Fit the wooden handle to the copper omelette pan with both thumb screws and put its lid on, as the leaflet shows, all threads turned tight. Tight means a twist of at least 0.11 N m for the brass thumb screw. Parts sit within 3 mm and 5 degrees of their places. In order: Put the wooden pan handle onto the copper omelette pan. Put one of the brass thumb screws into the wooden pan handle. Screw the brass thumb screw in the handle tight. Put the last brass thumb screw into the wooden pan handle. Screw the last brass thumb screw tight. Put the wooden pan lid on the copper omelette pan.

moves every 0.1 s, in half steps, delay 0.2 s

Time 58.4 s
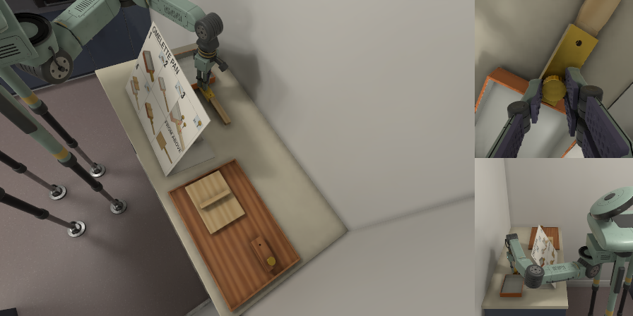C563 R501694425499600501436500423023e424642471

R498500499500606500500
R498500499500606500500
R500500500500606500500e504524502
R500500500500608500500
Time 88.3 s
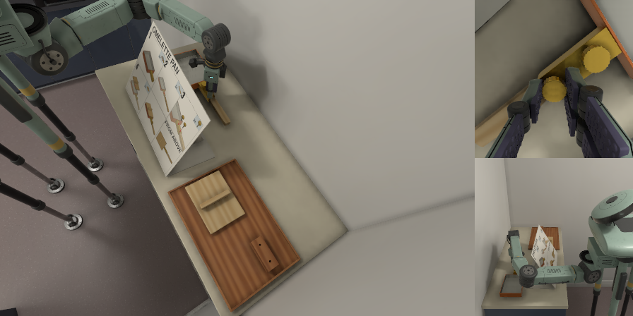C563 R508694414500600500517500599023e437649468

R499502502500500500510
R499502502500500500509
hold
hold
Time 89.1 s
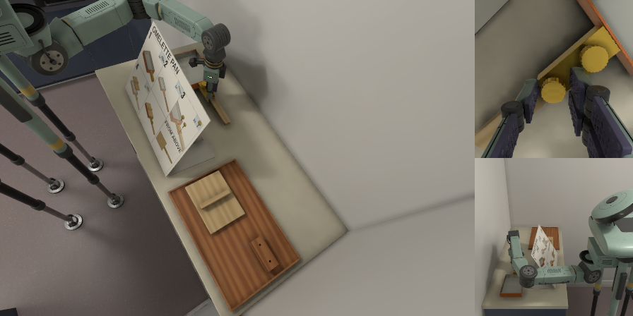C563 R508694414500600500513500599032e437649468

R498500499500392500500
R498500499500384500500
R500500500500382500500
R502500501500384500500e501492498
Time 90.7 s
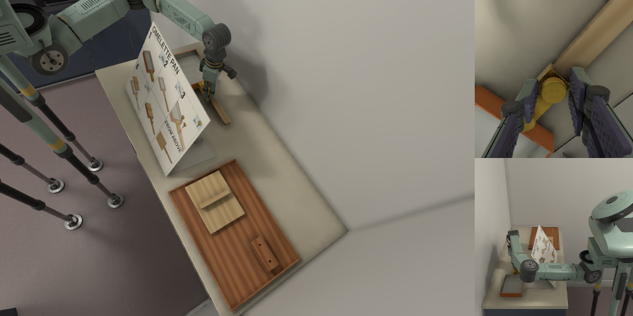C563 R508694414500600500491500400032e435638468

R500500500500384500500
R500500500500384500500e496484498
R500500500500386500500
R500500500500394500500
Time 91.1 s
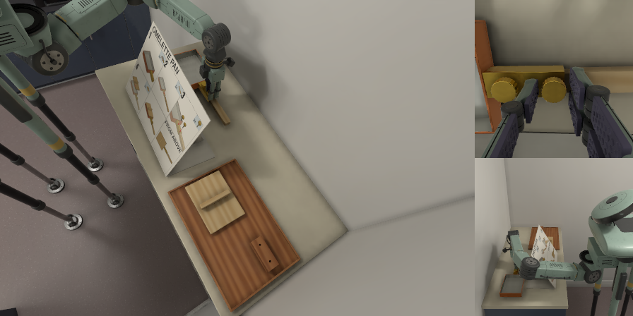C563 R508694415500600500568500427032e434634467

R500500500500410500500
R500500500500446500500
hold
R500500500
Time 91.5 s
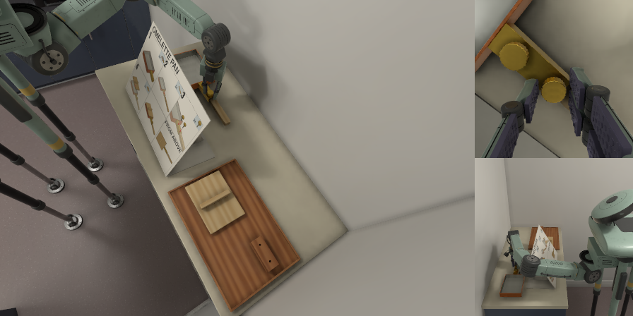C563 R508694415500600500599500487032e433630466

R500500500500500500500
hold
hold
R500500500500500500488
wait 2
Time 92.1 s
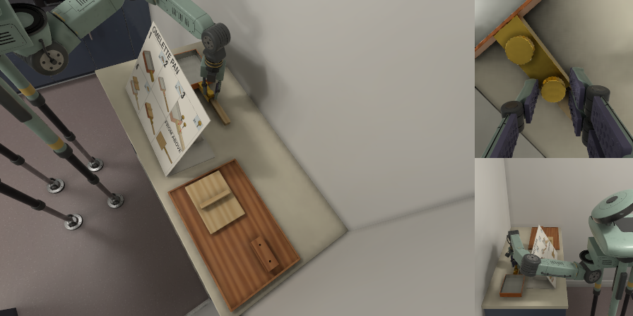C563 R508694415500600500600500491032e433630466

hold
hold
hold
R500500500500506500495
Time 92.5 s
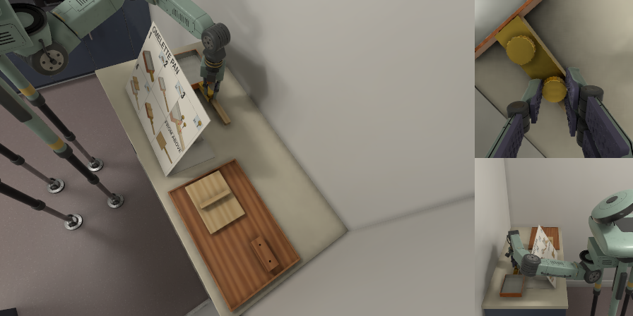C563 R508694415500600500600500491024e433630466

R500500500500534500500
R500500500500568500500
R500500500500596500500
R500500500500608500500
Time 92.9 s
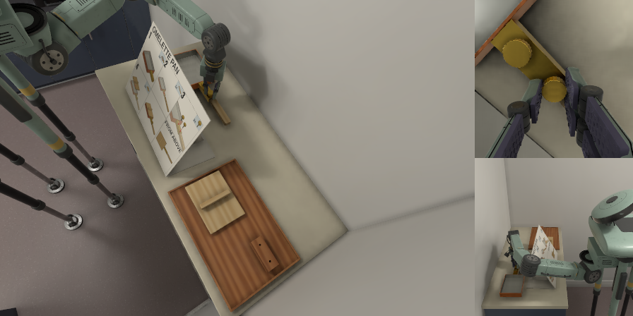C563 R508694415500600500594500467023e434632467

R500500500500614500500
R500500500500618500500
R500500500500618500500
R500500500500616500500
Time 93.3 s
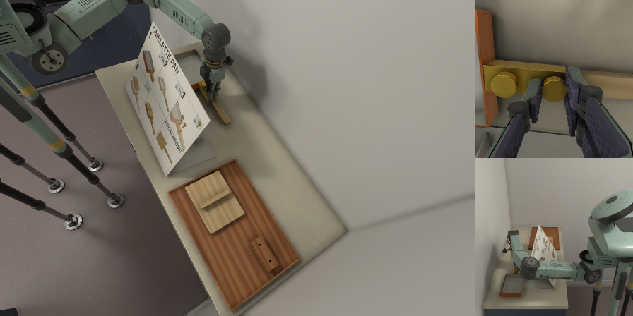C563 R508694415500600500543500409023e434636468

R500500500500616500500
R500500500500616500500e506526502
R500500500500616500500
R498500499500618500500
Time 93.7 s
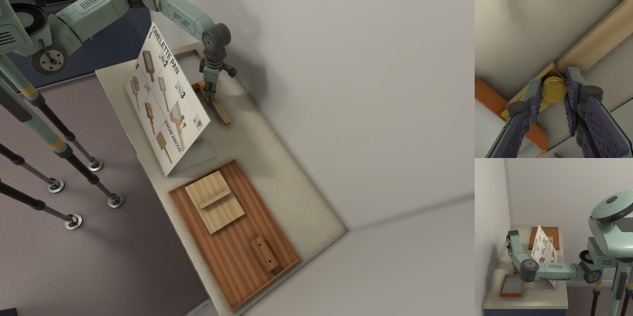C563 R508694415500600500462500408023e435640468

R498500499500618500500
R498500499500616500500
R500500500500618500500
R500500500500618500500
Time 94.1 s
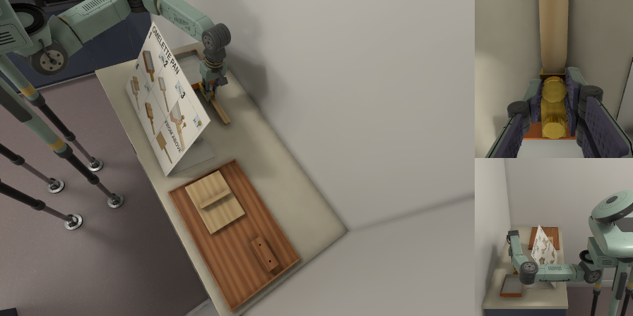C563 R508694415500600500406500466023e436644468

R500500500500616500500
R500500500500616500500
R500500500500618500500
R500500500500618500500
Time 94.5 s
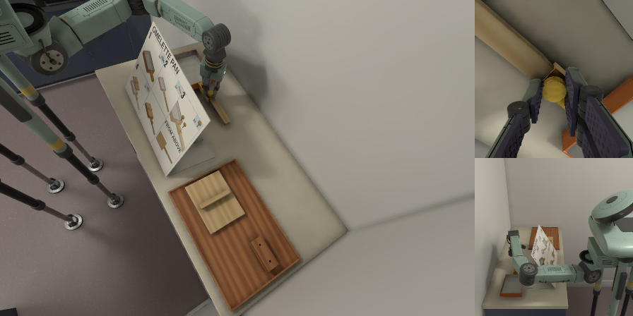C563 R508694414500600500412500547023e436646468

R499498502500618500500
R499498502500616500500
R499498502500604500500e502516501
R500498500500590500500
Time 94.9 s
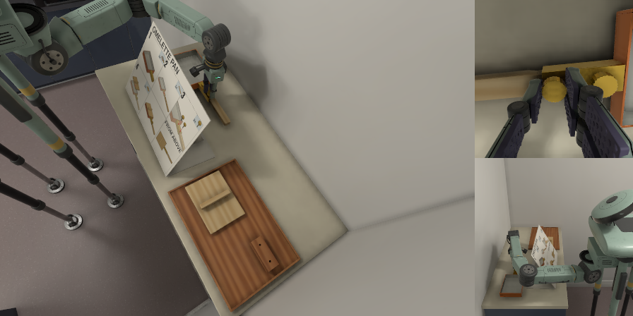C563 R508694414500600500475500597023e437648468

R500498500500556500500
hold
hold
hold
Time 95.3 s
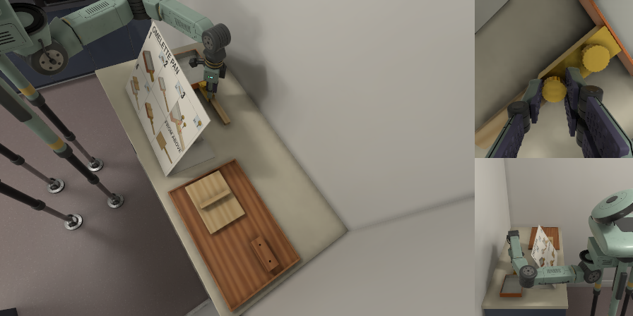C563 R508694415500600500517500599023e437650468

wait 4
R500496500500500500510
R500496500500500500509
hold
hold
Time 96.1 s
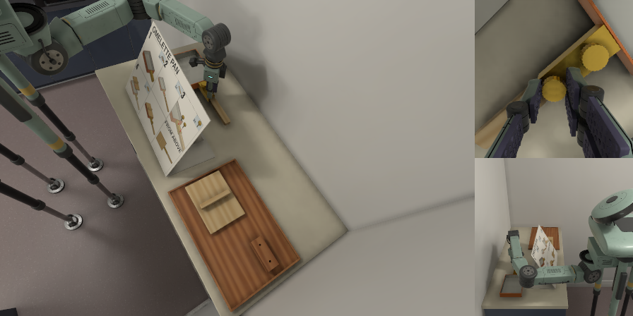C563 R508694415500600500517500599031e437649468

R500502500500482500500
R500502500500450500500
R500500500500418500500
R500500500500398500500
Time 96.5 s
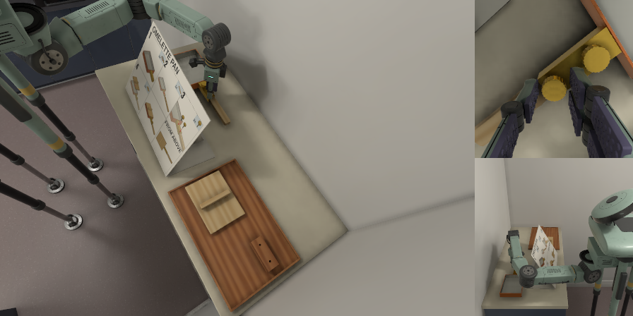C563 R508694415500600500501500600032e437649468

R500500500500386500500
R500500500500382500500
R500500500500382500500
R500500500500382500500
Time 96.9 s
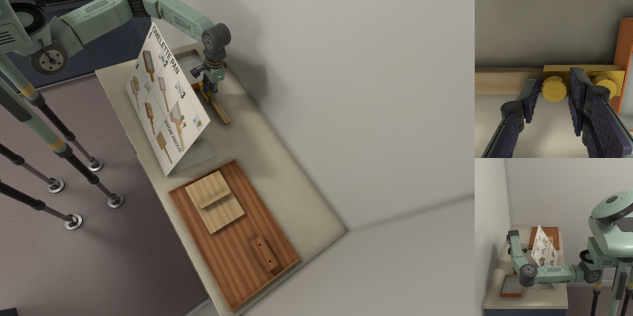C563 R508694415500600500432500573032e437647468

R500500500500382500500
R500500500500382500500
R500498500500384500500e498492499
R500498500500382500500
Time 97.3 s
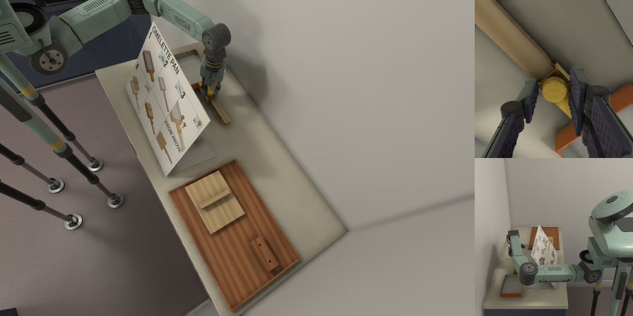C563 R508694415500600500401500488032e436644468

R500500500500382500500
R500500500500382500500
R500500500500384500500
R500500500500384500500
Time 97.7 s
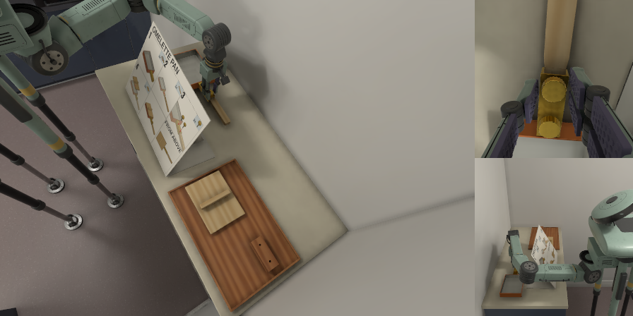C563 R508694415500600500444500417032e435641468

R500500500498386499500
R500500500500382500500
R500500500500384500500e496484498
R500500500500384500500
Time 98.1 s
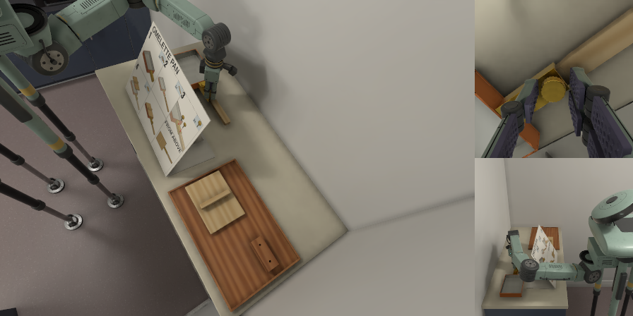C563 R508694415500600500512500401032e434637468

R500500500500382500500
R500498500500382500500
R500500500500390500500
R500500500500402500500
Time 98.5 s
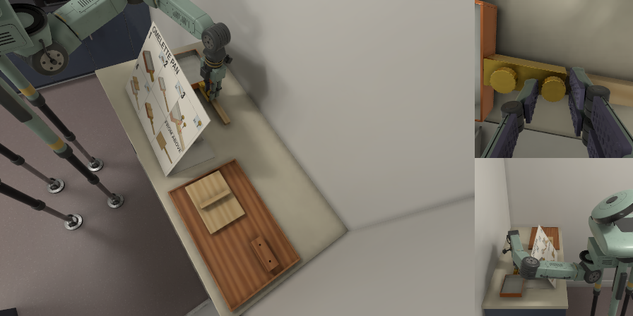C563 R508694415500600500582500443032e434633467

R500500500500430500500e499492497
R501500498500466500500
R500500500500490500500
hold
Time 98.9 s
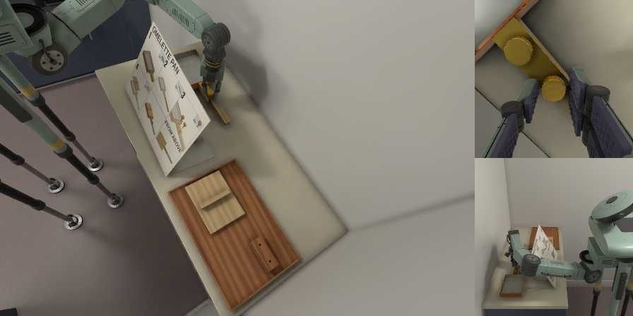C563 R508694415500600500599500490032e433631466

hold
R500500500500502500486
hold
hold
hold
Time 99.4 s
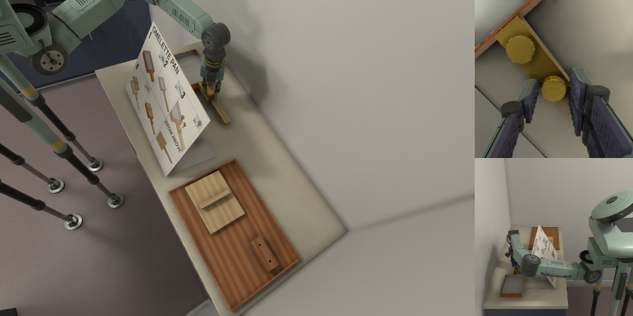C563 R508694415500600500600500490032e433631466

hold
hold
hold
hold
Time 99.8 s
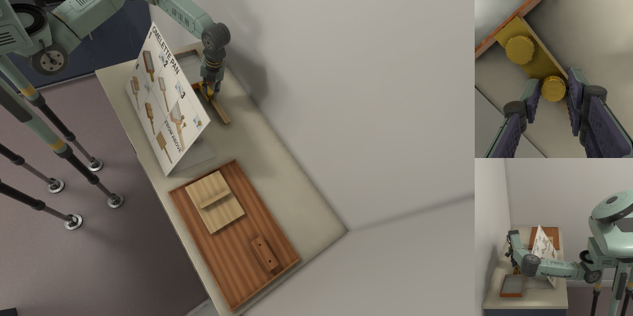C563 R508694415500600500600500490024e433631466

hold
R500500500500500500492
R500500500500522500500
R500500500500562500500
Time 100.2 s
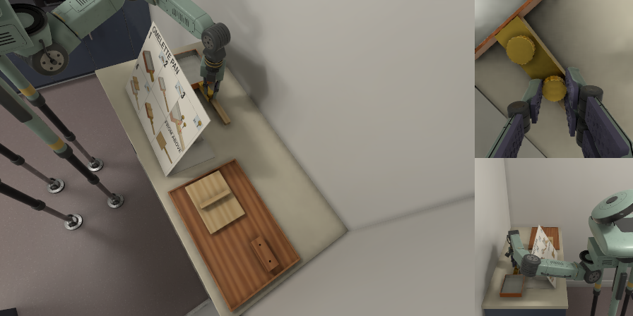C563 R508694415500600500600500490023e433631466

R500500500500594500500
R501500498500604500504
R501500498498606499500
R501500498498604499500
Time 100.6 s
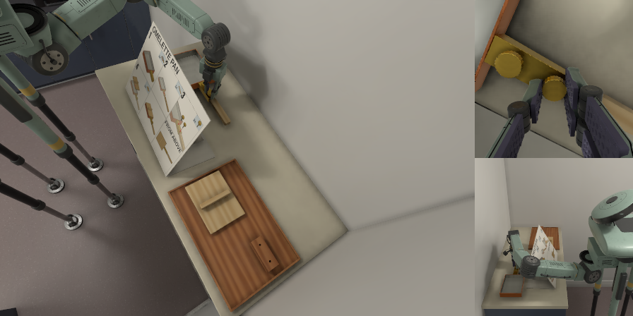C563 R508694415500600500578500438023e434634467

R500500500500604500500
R500500500500606500500
R500500500500608500500
R501500498500606500500
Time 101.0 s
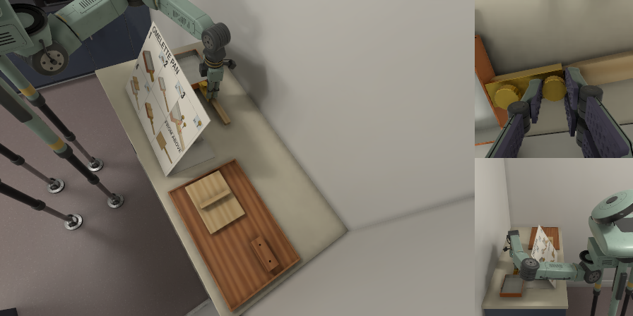C563 R508694415500600500515500401023e434638468

R501500498500604500500
R501500498500606500500
R500500500500606500500
R500500500500606500500
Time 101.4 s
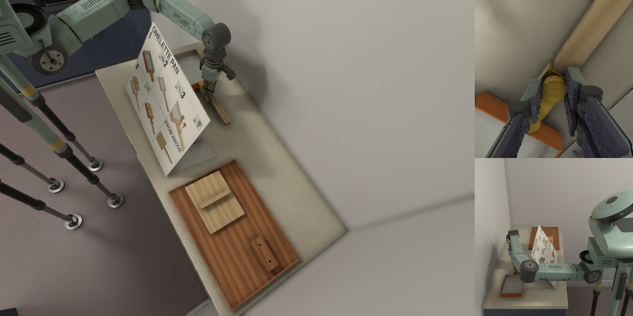C563 R508694415500600500443500418023e435641468

R500500500500608500500
R500500500500606500500
R498502499500606500500
R498502499500606500500e504522502
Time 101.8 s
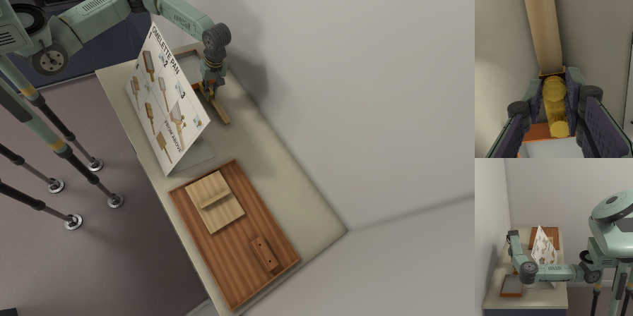C563 R508694415500600500402500478023e436643468

R500502500500604500500
R500502500500608500500
R500502500500598500500
R500502500500580500500
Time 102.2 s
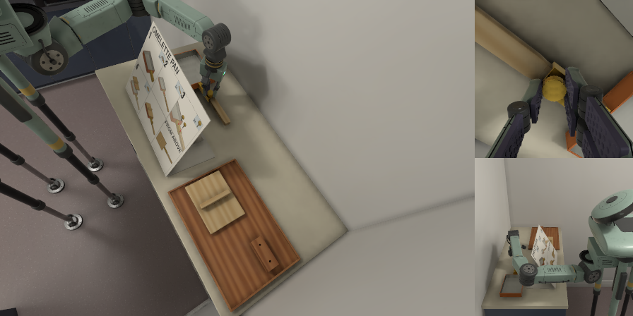C563 R508694415500600500414500551023e437647468

R500502500500562500500
R500502500500560500500
R500502500500558500500
R500502500500558500500
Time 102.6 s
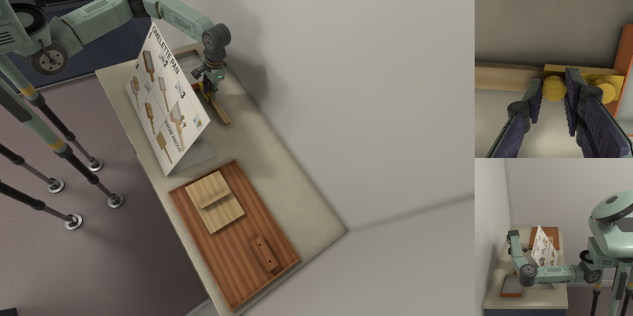C563 R508694414500600500450500587023e437648468

R499502502500546500500
R499500502500524500500
hold
hold
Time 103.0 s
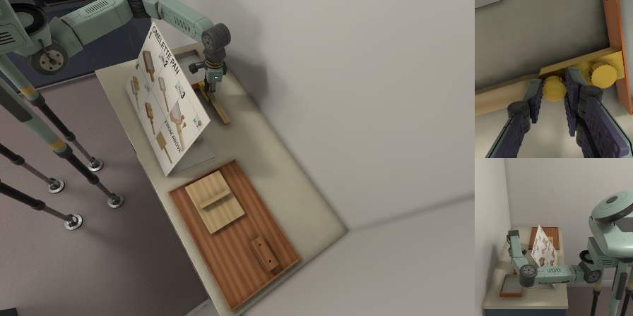C563 R508694414500600500478500598023e437648468

R500502500502502501513
hold
R500500500500500500500
hold
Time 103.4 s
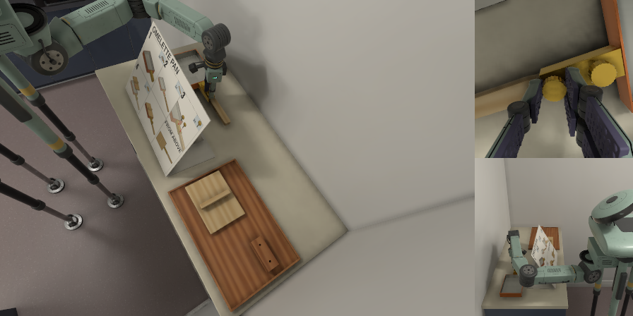C563 R508694414500600501479499598027e437648468

R500500500
hold
R500498500
R500480500e499478497
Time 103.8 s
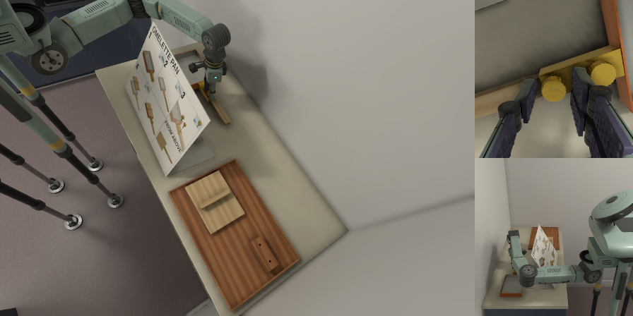C563 R508694415500600500479500598036e437648468

R502458501e496452494
R506430501e498444488
R513410499e508444477
R532398501500504500500e520448463
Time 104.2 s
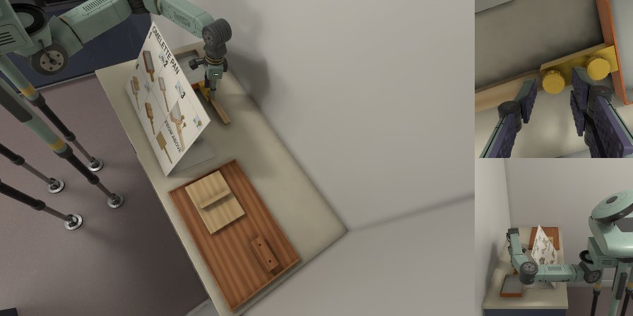C563 R508687415500600500479500598036e436641467

R548398501500508500500
R556402500500512500500
R556410500500516500500
R549424502502516501500
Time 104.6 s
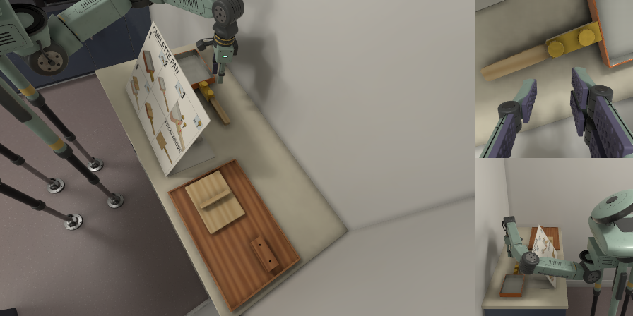C563 R517665415500600500484500599036e442631458

R540440502503512499500
R528460501
R518474499
R509488499
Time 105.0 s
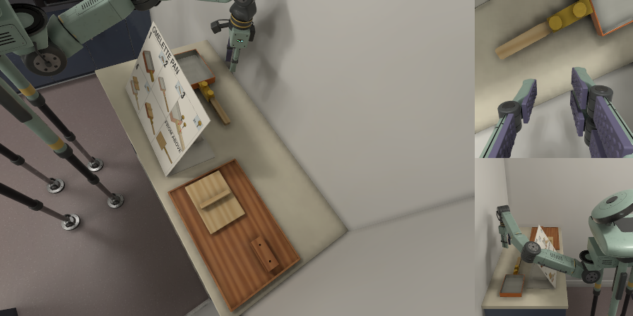C563 R525652415500600500492500600036e447624446

R504496502
R500500500500500500500
R500502500
B500499499
B496496491
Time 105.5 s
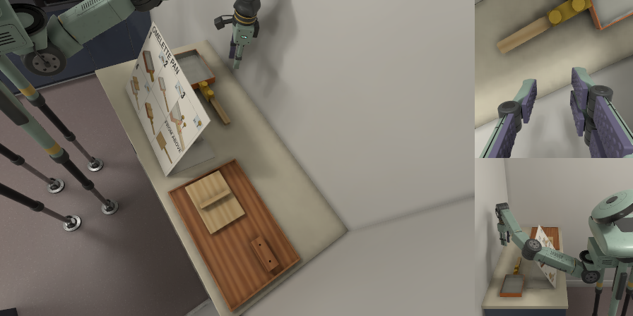C563 R526650415500600501492499600036e448623444

R500500500 B488489475
B479480457
B472474444
B467470436
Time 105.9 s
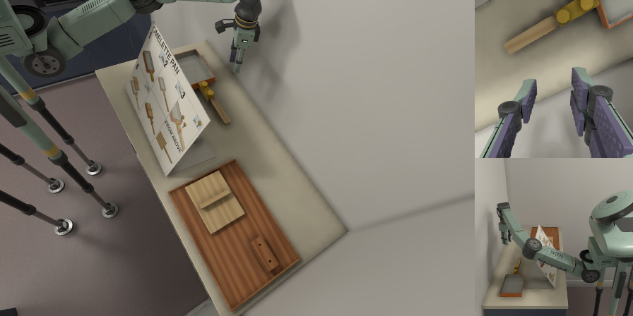C563 R528651398500600500498500600036e451624431

B467470435
B470472440
B476477450
B483484464
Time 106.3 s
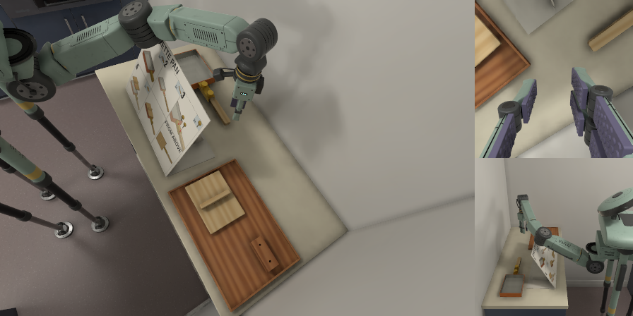C563 R527650349500600501515499599036e457623390

B492492482
hold
hold
hold
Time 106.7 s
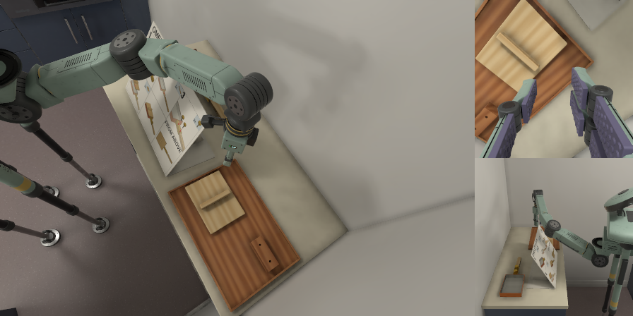C563 R523650323500600501523499597036e457623375

hold
hold
hold
R514510497500492500500
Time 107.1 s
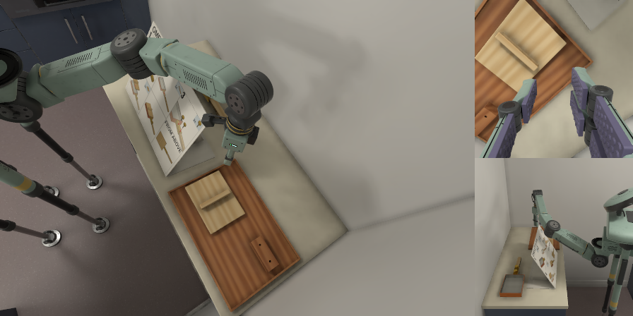C563 R523651324500600501523499597036e457623376

R533524491500482500500
R552546481500464500500
R561562472500448500500
R544574462500440500500
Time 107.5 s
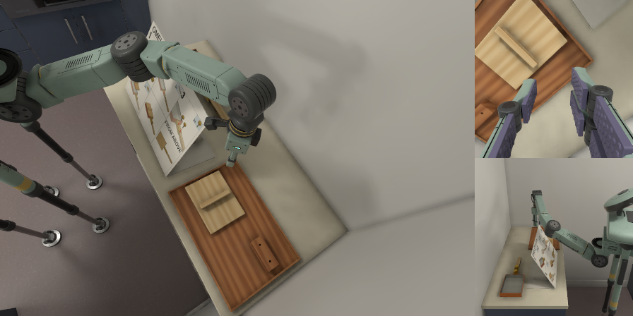C563 R527654323500600500515500599036e459626370

R515576453500440498500
R473568447500438498500
R437554446500442498500
R415546448500454498500
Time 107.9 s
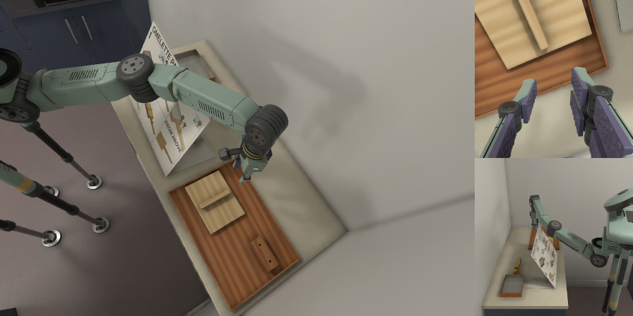C563 R534669315499600501473499596036e462633364

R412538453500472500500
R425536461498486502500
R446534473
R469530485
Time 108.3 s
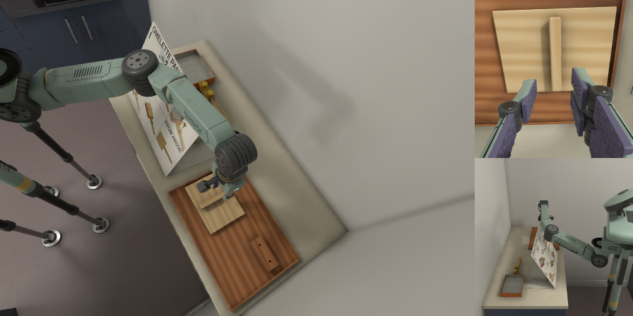C563 R517678304500600501447499585036e462635374

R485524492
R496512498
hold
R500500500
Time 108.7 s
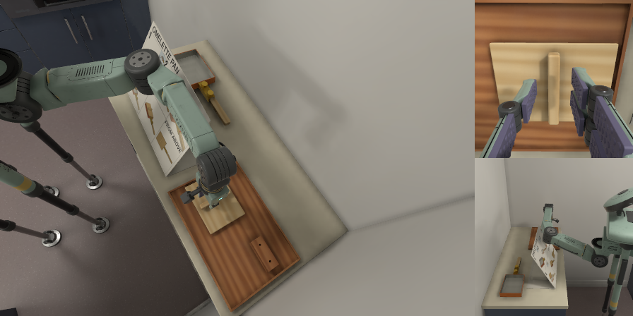C563 R511684301500600500446500584036e462638375

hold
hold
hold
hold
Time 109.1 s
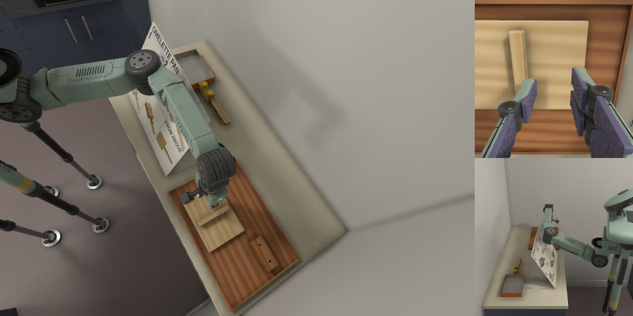C563 R511684301500600500446500584036e462638375

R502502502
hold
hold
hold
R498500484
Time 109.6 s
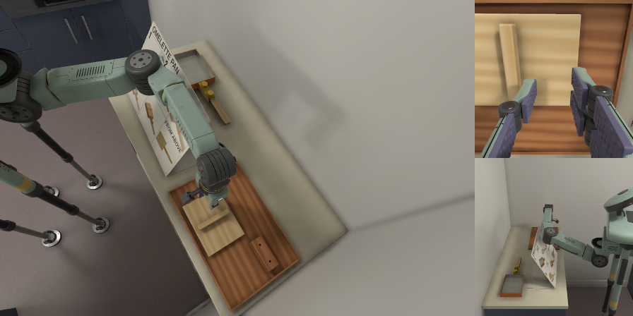C563 R512684301499600500447500584036e462638375

R497502466
R497504443
R499508432
R498522436
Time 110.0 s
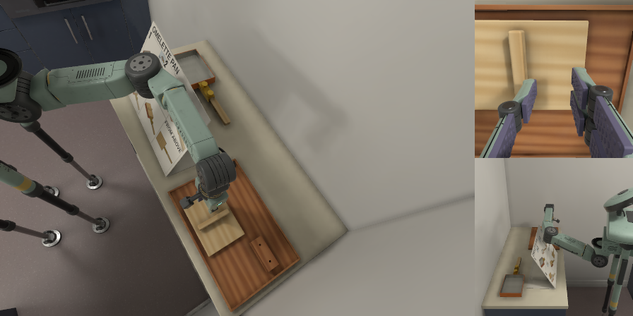C563 R511685295499600500447499584036e463638370

R499536452500500498500
R498546474
R499544490
R500536500
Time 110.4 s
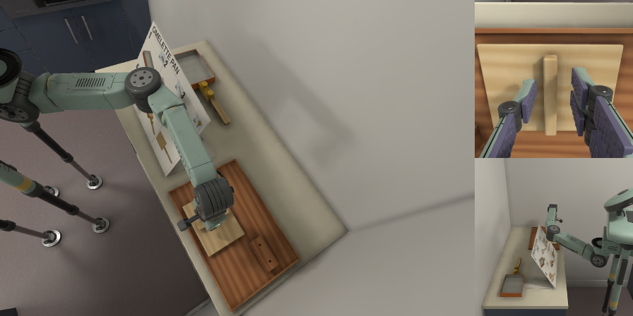C563 R511691285500600501447499585036e464641361

R500524502
R500512502
R500504500
hold
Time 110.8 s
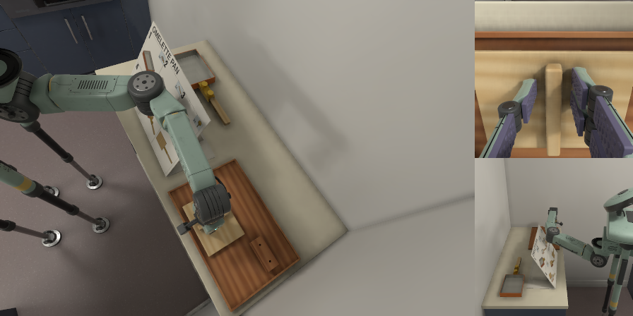C563 R511697285500600500447500585036e465644362

R500500500500500500464
hold
R500500500
hold
hold
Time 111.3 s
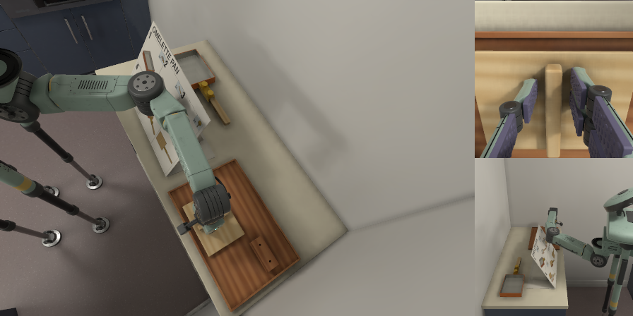C563 R511697285500600500447500585024e465644362

hold
hold
hold
hold
